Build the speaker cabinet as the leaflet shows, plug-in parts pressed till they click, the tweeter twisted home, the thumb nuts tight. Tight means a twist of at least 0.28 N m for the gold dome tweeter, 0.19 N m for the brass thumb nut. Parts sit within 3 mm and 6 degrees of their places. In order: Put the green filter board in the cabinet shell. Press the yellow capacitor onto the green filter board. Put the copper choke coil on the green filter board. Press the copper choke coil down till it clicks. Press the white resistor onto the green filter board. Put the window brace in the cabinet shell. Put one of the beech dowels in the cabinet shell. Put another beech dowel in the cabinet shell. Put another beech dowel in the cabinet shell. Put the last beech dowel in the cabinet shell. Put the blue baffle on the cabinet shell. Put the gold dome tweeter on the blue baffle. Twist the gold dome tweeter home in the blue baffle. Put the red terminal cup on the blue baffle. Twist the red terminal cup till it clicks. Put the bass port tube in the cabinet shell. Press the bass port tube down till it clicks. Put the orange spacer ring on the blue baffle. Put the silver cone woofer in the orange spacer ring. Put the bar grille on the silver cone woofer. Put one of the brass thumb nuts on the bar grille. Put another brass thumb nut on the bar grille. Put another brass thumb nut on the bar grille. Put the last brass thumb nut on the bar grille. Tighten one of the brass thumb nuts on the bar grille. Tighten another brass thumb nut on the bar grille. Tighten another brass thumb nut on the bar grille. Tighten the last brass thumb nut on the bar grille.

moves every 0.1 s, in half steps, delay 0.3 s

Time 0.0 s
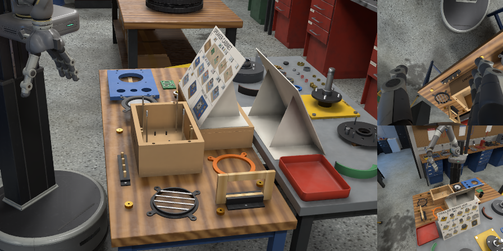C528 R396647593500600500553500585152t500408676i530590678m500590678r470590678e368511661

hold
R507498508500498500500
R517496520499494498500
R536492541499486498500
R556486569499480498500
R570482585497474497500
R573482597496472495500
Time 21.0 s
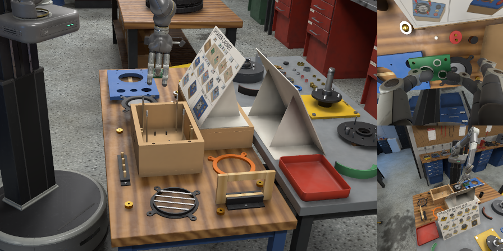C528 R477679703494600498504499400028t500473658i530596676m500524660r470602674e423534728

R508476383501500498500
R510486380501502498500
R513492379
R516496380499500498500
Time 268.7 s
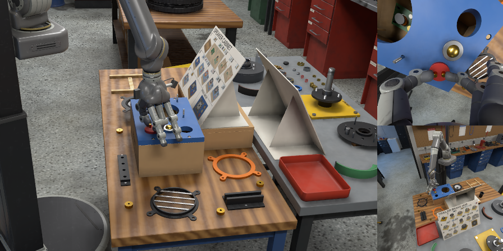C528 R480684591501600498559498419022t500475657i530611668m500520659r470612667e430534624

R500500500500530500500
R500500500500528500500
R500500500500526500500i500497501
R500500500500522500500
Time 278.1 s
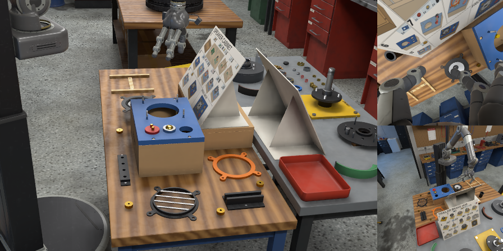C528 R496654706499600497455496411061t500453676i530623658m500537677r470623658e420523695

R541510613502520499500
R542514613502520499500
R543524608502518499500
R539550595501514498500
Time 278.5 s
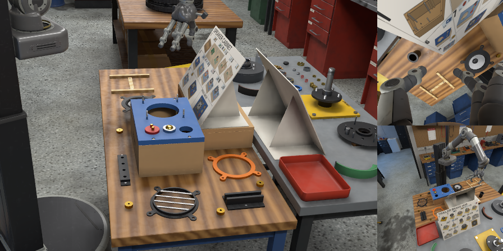C528 R505654732498600497443496418065t500455676i530625657m500543678r470624657e424533707

R533578574501512498500
R523600547502508499500
R513608523502504499500e530578510
R507598508
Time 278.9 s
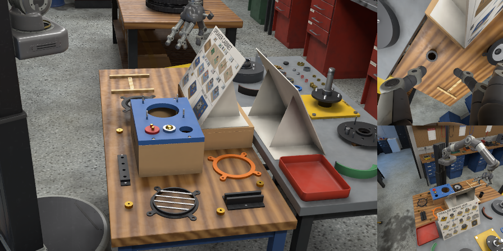C528 R513663755498600497432496427065t500455676i530625657m500543678r470625656e430552719

R504580501
R502552499
R501528498501500498500
R501512498
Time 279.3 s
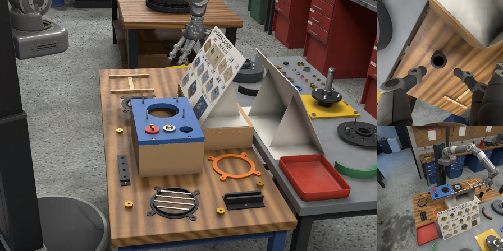C528 R515683760497600497430496429065t500455676i530625657m500543678r470624656e437571723

R499506498
R500504500
hold
hold
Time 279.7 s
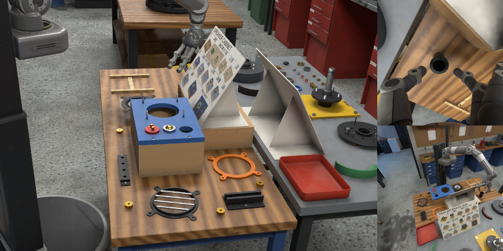C528 R516691760498600498430497429065t500455676i530625657m500543678r470624656e438576724

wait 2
R502510499
R502522499
R502532499
R500534500
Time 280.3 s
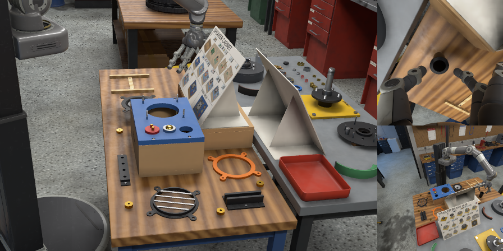C528 R516691760498600498430497429065t500455676i530625657m500543678r470624656e438576724

R500524500
R500514500
hold
R500502500
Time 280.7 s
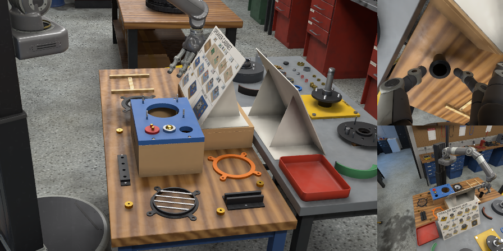C528 R516697760498600498430497429065t500455676i530625657m500543678r470625656e439581724

hold
hold
hold
hold
hold
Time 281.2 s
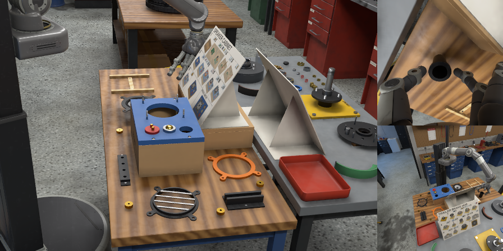C528 R516699760498600498430497429065t500455676i530625657m500543678r470625656e439582724

Rt500505500m500495500
hold
Rm500495500
Rt500505500m500495500
Rt500505500m500495500
Rm500495500
Rt500502500m500496499r500500501
Rt500507499i500497503m500487497r500498503
Rt500513497i500493506m500478494r500493506
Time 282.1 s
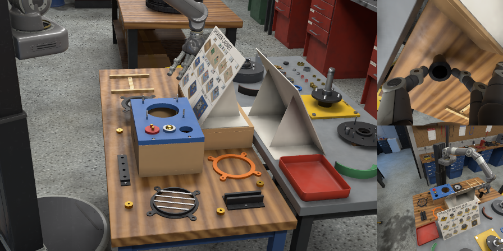C528 R516699760498600498430497429053t500460676i530625657m500537678r470625656e439582724

Rt500516496i500491508m500476493
R500496500t500517496i500492507m500476493r500489509
R500490500t500517496i500492506r500493505
R499484498i500492506r500496503
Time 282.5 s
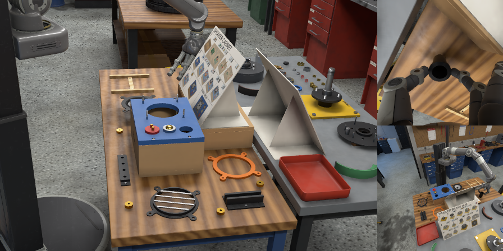C528 R516699760498600498430497429050t500461676i530622659m500535678r470622659e439582724

R499484498i500494504r500497502
R500490500i500495504r500497502
R500496500i500497502r500498501
R500498500i500497502
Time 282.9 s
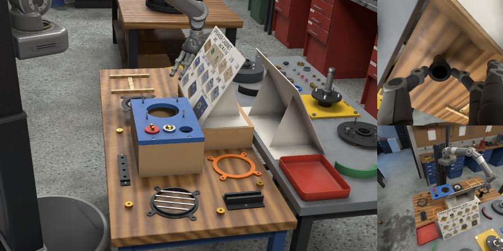C528 R516697760498600498430497429049t500462676i530612667m500535678r470610669e439580724

Rr500498501
Rr500496502
hold
Rr500496502
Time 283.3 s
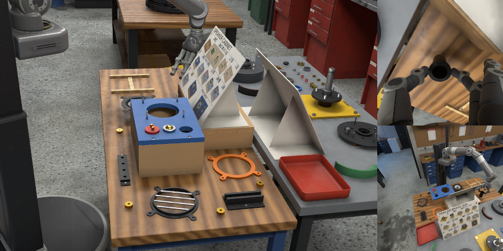C528 R516696760498600498430497429049t500462676i530608670m500535678r470607671e439580724

Rr500496502
Rr500495502
hold
Rr500496502
R500490500r500496502
R500474500
R500446500
R498414499
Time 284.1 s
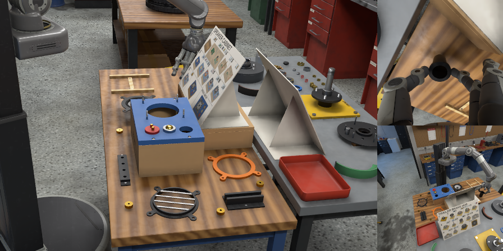C528 R516696760498600498430497429049t500462676i530606672m500535678r470598675e439580724

R494390495
R490378488
R480382468
R463396446501498502500
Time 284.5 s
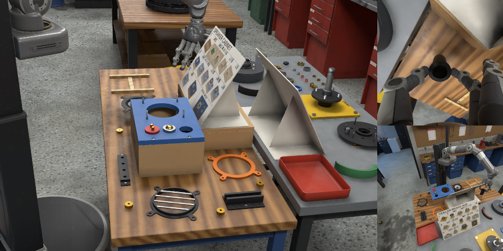C528 R516681760499600498430498429049t500462676i530606672m500535678r470595676e437571723

R448418426501496502500e456392457
R441442409498494501500e454398451
R438466398499494502500
R438482391499494502500
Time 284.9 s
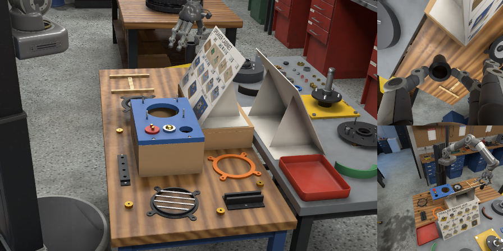C528 R510657751499600499431498428049t500462676i530606672m500535678r470595676e429550719

R442492386499494502500
R448496382499494502500
R455500378499494502500
R461502378498494501500
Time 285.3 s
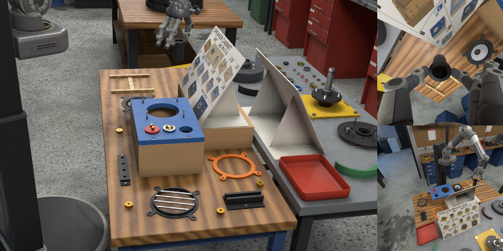C528 R498651732499600499434499425049t500462676i530606672m500535678r470595676e418529708

R469502376498494501500
R475502376499494502500
R483502374499494502500
R489502374498494501500
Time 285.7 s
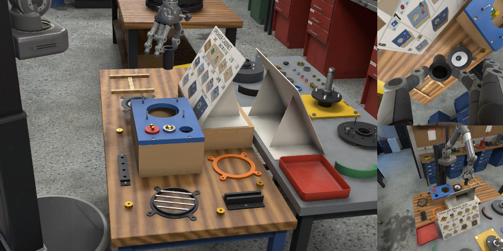C528 R487650702499600499438498422049t500462676i530606672m500535678r470595676e413518695

R498500375500494500500
R504500375500494500500
R512502375498494501500e524506449
R521502375498496501500
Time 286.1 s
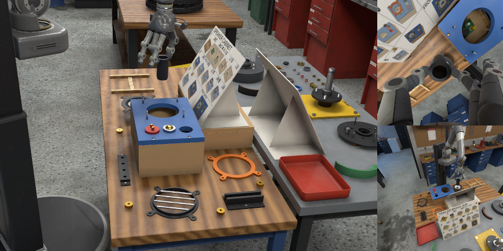C528 R483651674498600499442498419049t500462676i530606672m500535678r470595676e412514684

R527500377500496500500
R532500379500494500500
R537502380498494501500
R544502382498494501500
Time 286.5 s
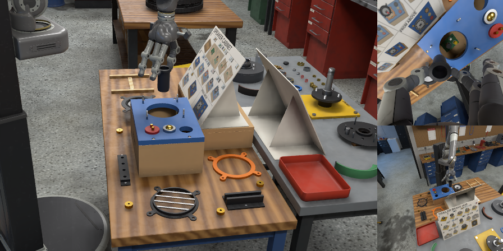C528 R487651646498600499445498416049t500462676i530606672m500535678r470595676e418515672

R549506385500494500500
R554516388499496498500
R550526403499496498500
R542536425499496498500e541550448
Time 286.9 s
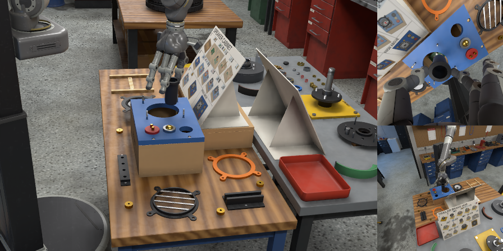C528 R496652619497600499450498414049t500462676i530606672m500535678r470595676e428522661

R529534450
R516522470
R509510489
R505504496
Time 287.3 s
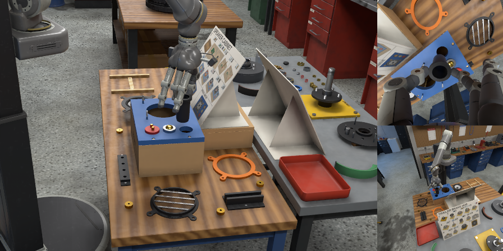C528 R506658599497600500452498412049t500462676i530606672m500535678r470595676e439534649

R504502499
hold
hold
hold
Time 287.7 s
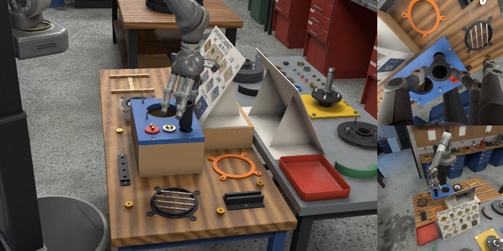C528 R508660596498600499453498412049t500462676i530606672m500535678r470595676e441538645

hold
hold
R501508502500498500500
R501518502
R501520502
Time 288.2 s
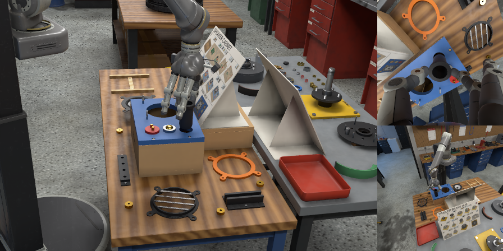C528 R508661596498600499452498412049t500462676i530606672m500535678r470595676e442538646

R500516500
R500510500
R500504500
R500502500
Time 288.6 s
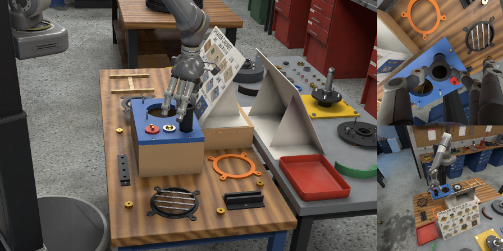C528 R508664597498600499453498412049t500462676i530606672m500535678r470595676e443539645

hold
hold
hold
hold
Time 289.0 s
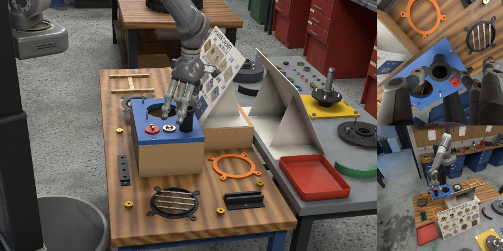C528 R508665597498600499453498412049t500462676i530606672m500535678r470595676e443540645

R500518500
R500538500
R500558500
R500564500
R498550501
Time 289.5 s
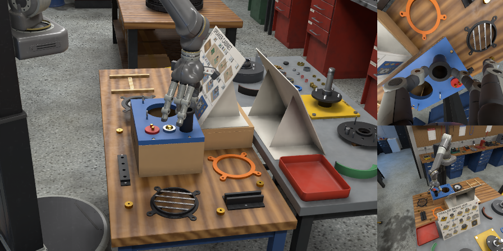C528 R508668597498600499453498412049t500462676i530606672m500535678r470595676e444541645

R498528501
R500510500
hold
R500500500
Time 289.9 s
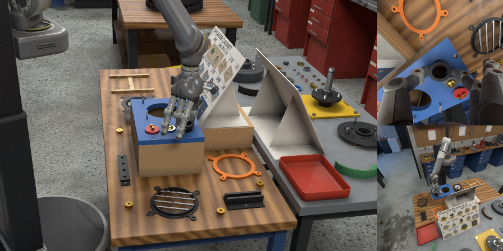C528 R508679597498600499453498412049t500462676i530606672m500535678r470595676e448548643

hold
Rt500513497m500482496
Rt500504499m500494499
R500498500t500499500m500501500
Rt500498500m500502500
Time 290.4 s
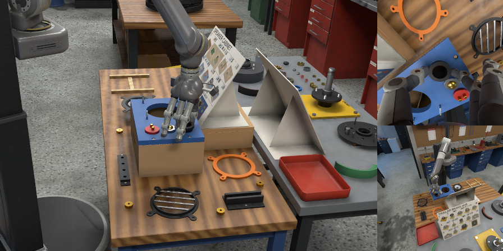C528 R508681597498600499453498412049t500462676i530606672m500535678r470595676e448548643

R500496500t500497500m500502500
R500492500t500496500m500503500
R498486501t500494500i500509494m500505500r500514492
R498486501t500496500i500514490r500517491
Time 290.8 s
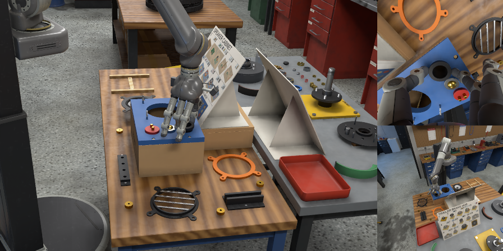C528 R508681597498600499453498412054t500460676i530606672m500537678r470595676e448548643

R500490500i500513490r500517490
R500494500i500510492r500516489
Ri500505496r500513490
Ri500508493r500510492
